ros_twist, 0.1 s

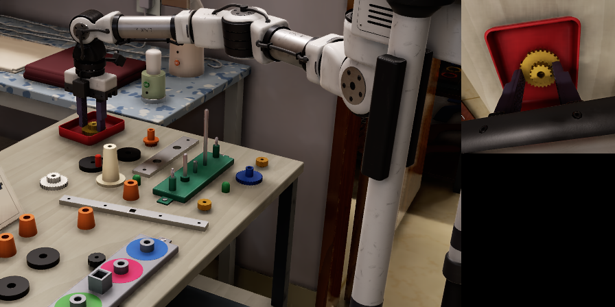R 928 73 24, 0 0 -100, -96 -29 0, 38. Base. Camera -397 1015 716, 62 -66 -43, -71 -70 4

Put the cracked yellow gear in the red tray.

twist: {linear: {x: 0.000, y: 0.001, z: 0.073}, angular: {x: 0.00, y: 0.00, z: 0.00}}
gripper: {position: 0.038}
cmd_vel: {linear: {x: 0.000, y: 0.000}, angular: {z: 0.00}}
